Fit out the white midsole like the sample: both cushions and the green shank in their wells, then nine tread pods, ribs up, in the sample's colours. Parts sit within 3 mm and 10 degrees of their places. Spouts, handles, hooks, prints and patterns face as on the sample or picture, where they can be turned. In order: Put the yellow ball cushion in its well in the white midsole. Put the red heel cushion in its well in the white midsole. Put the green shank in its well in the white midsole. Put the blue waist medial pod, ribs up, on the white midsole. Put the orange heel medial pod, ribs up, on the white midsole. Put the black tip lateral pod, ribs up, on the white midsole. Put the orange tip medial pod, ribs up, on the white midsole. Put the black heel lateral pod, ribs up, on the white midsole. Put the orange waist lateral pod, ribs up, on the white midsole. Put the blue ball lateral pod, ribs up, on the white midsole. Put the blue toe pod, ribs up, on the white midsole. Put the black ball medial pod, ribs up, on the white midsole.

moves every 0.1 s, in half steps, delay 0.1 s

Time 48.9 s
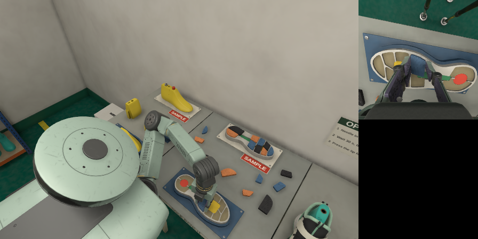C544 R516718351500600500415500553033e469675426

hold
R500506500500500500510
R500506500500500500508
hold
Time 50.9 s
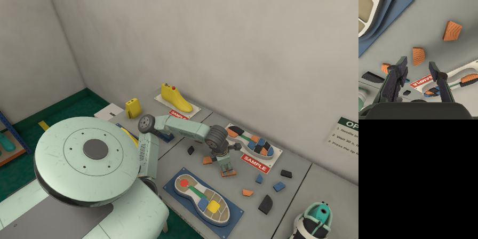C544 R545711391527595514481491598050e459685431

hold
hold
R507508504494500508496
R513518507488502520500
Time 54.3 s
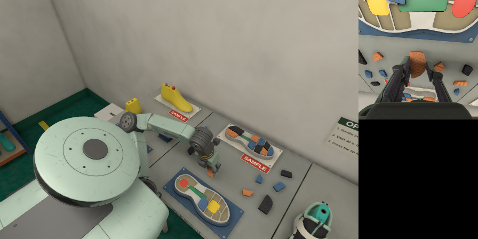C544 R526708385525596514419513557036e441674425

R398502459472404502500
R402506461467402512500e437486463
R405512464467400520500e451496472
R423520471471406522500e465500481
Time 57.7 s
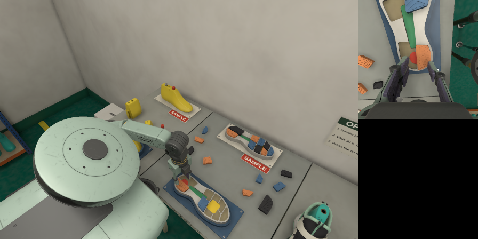C544 R496710383508599508417511446043e413675414

R520488614536582494500e492562524
R523498617531588506500e497554523
R523504622526588516500e498532513
R524510612522586520500e493502496
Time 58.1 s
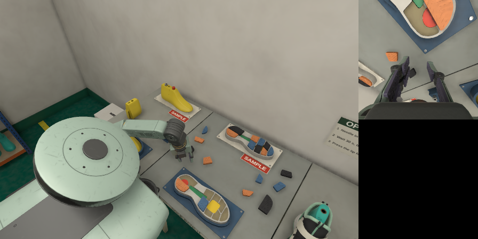C544 R501708407515597521401514507041e413686419

R520514602519584520500e481474477
R514512575518566516500e481468474
R507510543515542507500e488484484
R504508518511522503500
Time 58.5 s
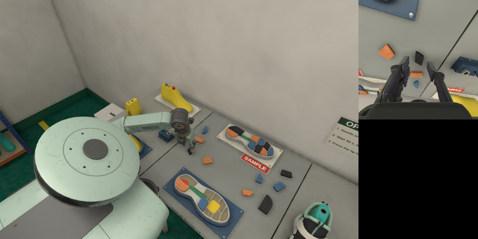C544 R504711423515596525415500553041e410682416

hold
hold
hold
R503508506491500505496
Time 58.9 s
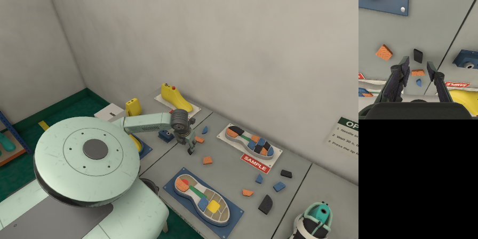C544 R504711424516595527417498555041e409682415

R507516513480500511500
R511532517474500514500
R512544519473500515500
R510548516476500515500
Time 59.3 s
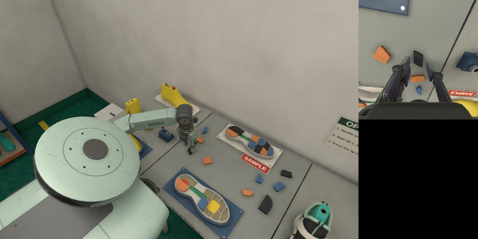C544 R506716427508599513417500555037e414683419

R507544510480500514500
R501532504488500508500
R500520500
R500508500
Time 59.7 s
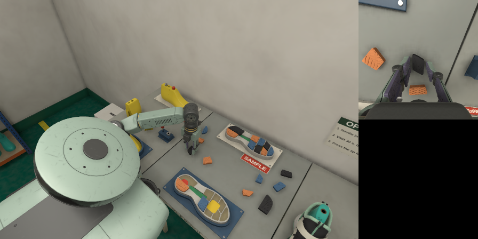C544 R507725429500600500417500555037e420686423

hold
hold
R500500500500500500484
hold
hold
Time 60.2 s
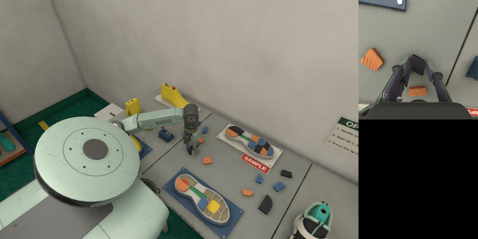C544 R507725429500600500417500555036e420686423

hold
hold
hold
hold
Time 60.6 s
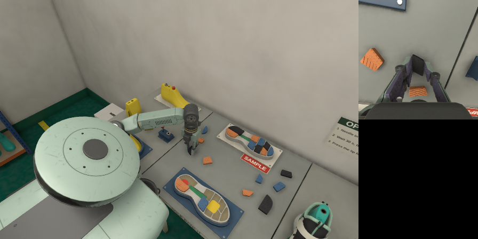C544 R507725429500600500417500555027e420686423

R500500500500500500490
hold
hold
hold
hold
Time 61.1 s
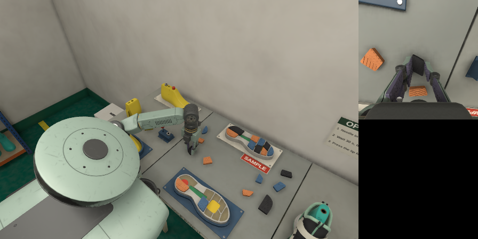C544 R507725429500600500417500555027e420686423

R500482500
R500462497503506497500
R506442480513526493500
R512432461523550489500
R520444437530572488500e493478487
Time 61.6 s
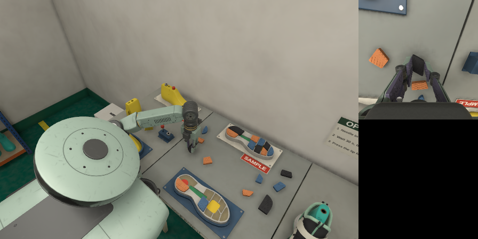C544 R508718427502600504421499562027e420683422

R526464420531586489500e495480489
R530480410528592495500
R533488407524594502500
R535496406517594509500
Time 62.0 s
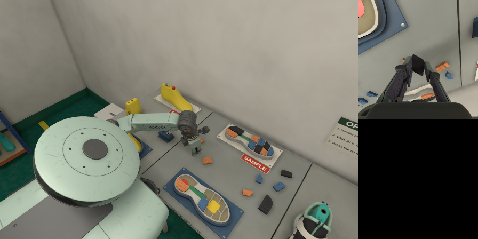C544 R513709411517596521470485594027e420680421

R535500406512594513500
R535500409512594513500
R536500407514594512500
R536502410512592510500
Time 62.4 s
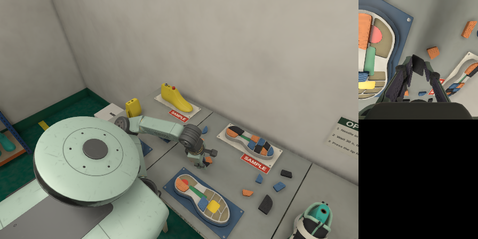C544 R520708391524595518538473589027e434681426

R536502410512594510500
R536502410510594513500
R536502410508592517500
R537506412505594526500
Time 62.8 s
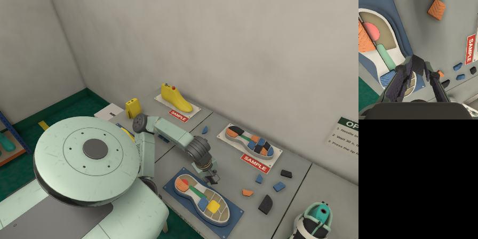C544 R527708371526596510587472540027e456681430

R537512415505596531500e624482473
R533520430502594531500e610492470
R524524450501584524500e593514475
R515524472500564517500e556514486
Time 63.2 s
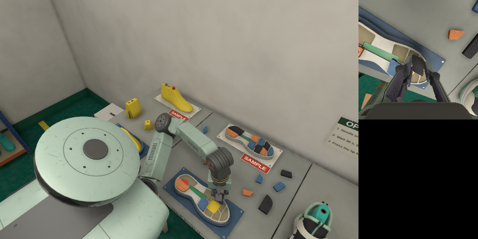C544 R535711352506600501593495465027e488680423

R504518490501538507500e510494493
R499508499500516500500e492490500
hold
hold
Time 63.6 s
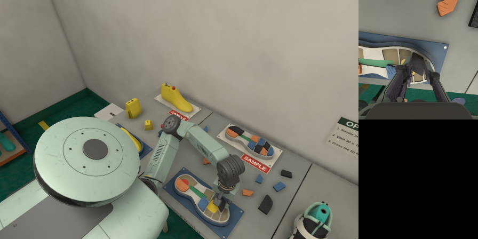C544 R536714350501600500582500443027e489679423

R501500501500500500500
hold
hold
R499504501
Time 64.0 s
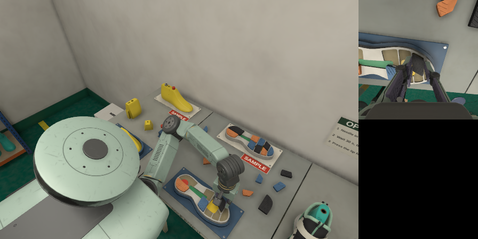C544 R536715350501600500582499443027e489679423

R499506501
R501510501
R501510501
R500510500
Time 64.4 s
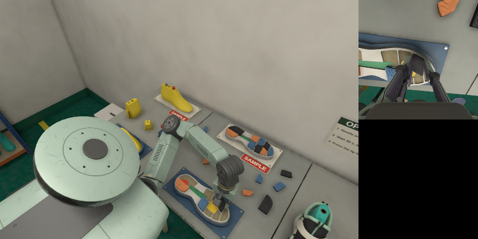C544 R537716350501600500582500443027e489680423

R499508499
R500508500
R500510500
R500510500
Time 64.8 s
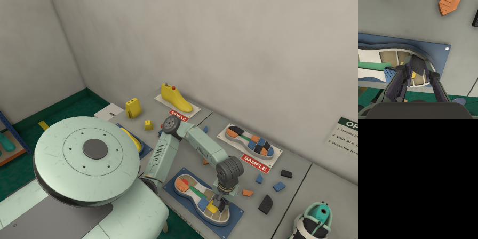C544 R536718350501600500582499443027e489681423

R500510500
hold
hold
R500506500500500500510
R500506500500500500508
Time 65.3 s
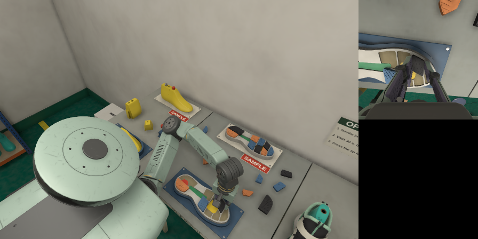C544 R536719350501600500582499443027e489681424

hold
hold
R500502500
R500490500
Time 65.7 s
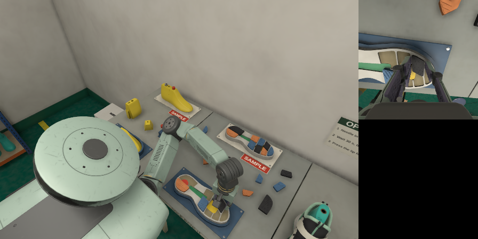C544 R536719350501600500582499443034e489682424

R503474503500504497500
R512454510503524483500
R525448518508544470504e482494504
R543460528515564466500e476496506
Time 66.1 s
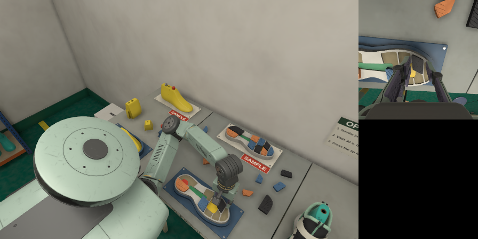C544 R537714351506600501578496437035e488681424

R559480538521578469500e476506509
R568496543524584482500e490514510
R568504543527584494500e500506503
R564512535527580499500e514512500
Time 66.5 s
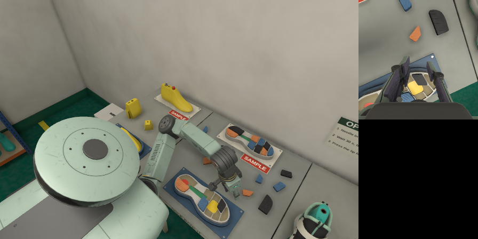C544 R549708358527596504533495406039e484682425

R554516531524572502500
R538514522520556500500
R520510512513534496500
R507504504506516494500
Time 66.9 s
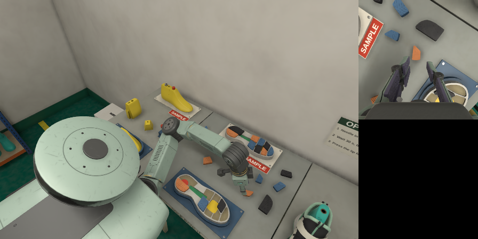C544 R560711365529595506482511402039e488686426

R503502503503504497500
hold
hold
R506508500497500511495
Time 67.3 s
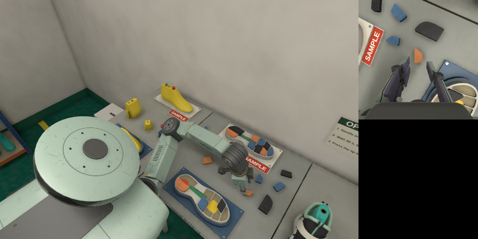C544 R561711366532595506475515404039e488687426

R516518502495500524500
R524532502494500531500e534488481
R525542503494500531500e530482480
R520546506495500530500e533494482
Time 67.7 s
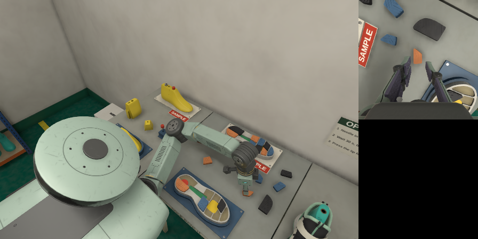C544 R564715366518598503473508404034e493686423

R514544503494500525500e533510488
R506534500495500515500
R503520500
R500508500
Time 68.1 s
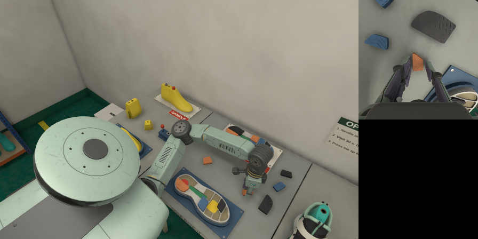C544 R568724367500600499473499404034e499686421

hold
hold
R500500500500500500485
hold
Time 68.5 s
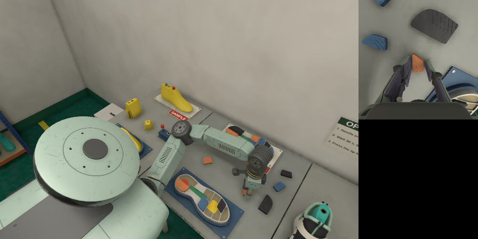C544 R568725367500600500473500404034e499687421

hold
hold
hold
hold
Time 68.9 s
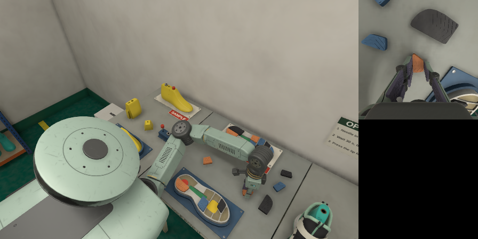C544 R567725367500600500473500404025e499687421

hold
R500500500500500500490
hold
hold
hold
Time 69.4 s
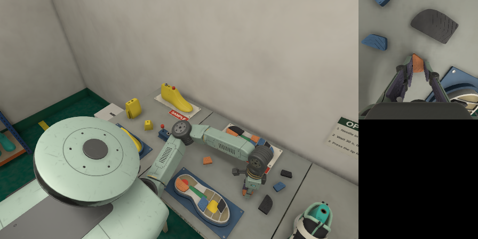C544 R567725367500600500473500404025e499687421

hold
R500476500
R494450497502496496500
R468428478502476484500
R437422457502452476500
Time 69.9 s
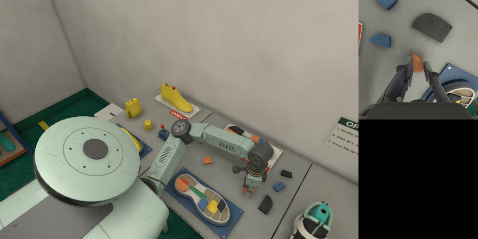C544 R566718366503600500476501403025e498684420

R411442438495432474500
R396472428486418480500
R391496424483410497500e458466496
R399508425481410515500e506488492
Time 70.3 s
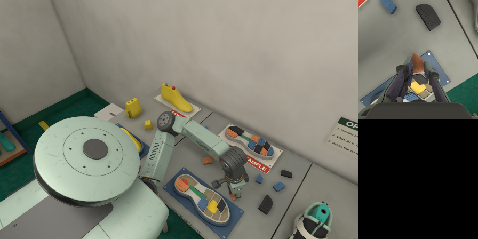C544 R547708353519598502528496404025e484672421

R414520436485410525500e534502489
R435528452489418527500e540508490
R465528472494440520500e534516495
R488522490497462511500e517512500
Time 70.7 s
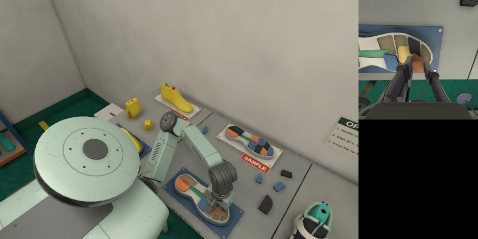C544 R530712341504600500579497438025e487671419

R497512500498482504500e504506502
R500504500500494500500
hold
R500500500
